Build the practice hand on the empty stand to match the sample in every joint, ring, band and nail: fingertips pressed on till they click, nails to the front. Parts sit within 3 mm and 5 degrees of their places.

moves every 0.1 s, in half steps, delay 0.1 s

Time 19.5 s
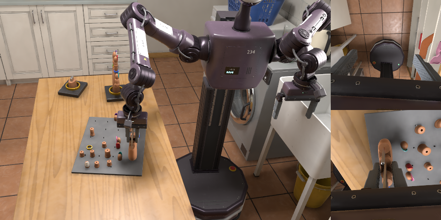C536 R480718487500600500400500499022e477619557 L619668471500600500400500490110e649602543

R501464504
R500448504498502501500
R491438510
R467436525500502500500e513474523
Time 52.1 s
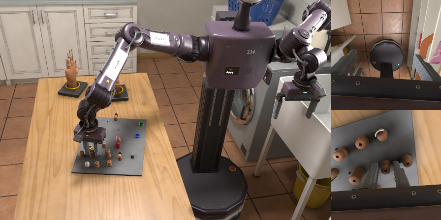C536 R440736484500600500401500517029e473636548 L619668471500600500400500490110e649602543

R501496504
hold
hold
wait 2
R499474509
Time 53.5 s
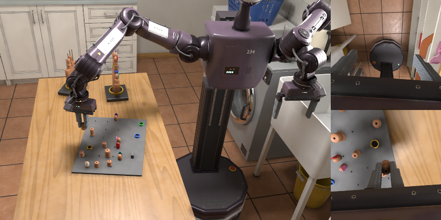C536 R427716506500600499401500517015e470626567 L619668471500600500400500490110e649602543

R458450591
R460450592e515470533
R460452592e517470528
R460452592
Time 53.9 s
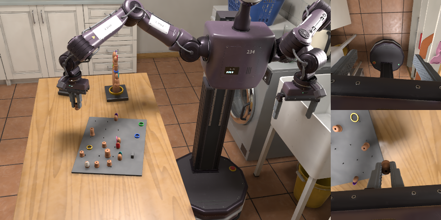C536 R418705526500600500401500517015e472620578 L619668471500600500400500490110e649602543

R462454592
R463458593
R463460593
R464460595
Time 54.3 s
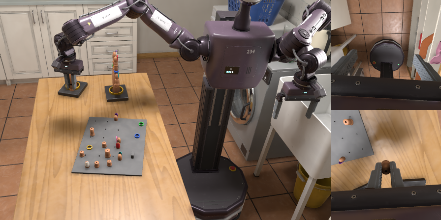C536 R409695546500600500401500517015e476615584 L619668471500600500400500490110e649602543

R466460596
R467460598
R467462598
R469464598
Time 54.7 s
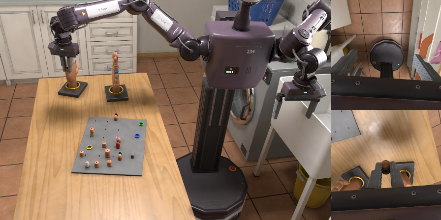C536 R401687567500600500401500517015e477613585 L619668471500600500400500490110e649602543

R469464599
R472470596
R477480586
R485498561
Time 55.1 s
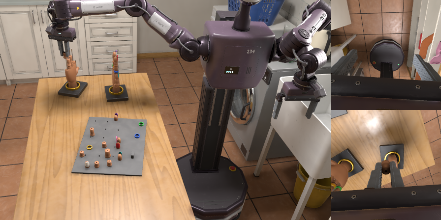C536 R394679588500600500401500517015e475616584 L619668471500600500400500490110e649602543

R492510540
R496508519
hold
hold
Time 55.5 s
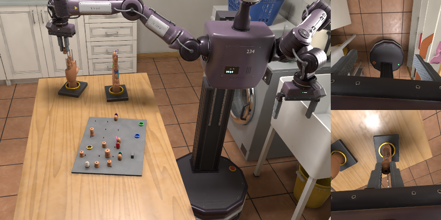C536 R391680598500600500401500517015e473619585 L619668471500600500401500490110e649602543

hold
R503512503
R503526503498502501500
R503528503
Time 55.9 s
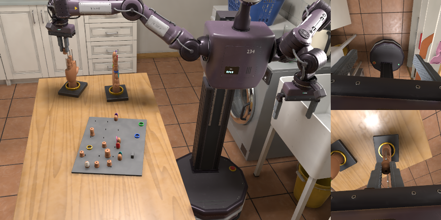C536 R391681598500600501401500517015e473619586 L619668471500600500400500490110e649602543

R503520503
R503510501
R503506501
R503508503
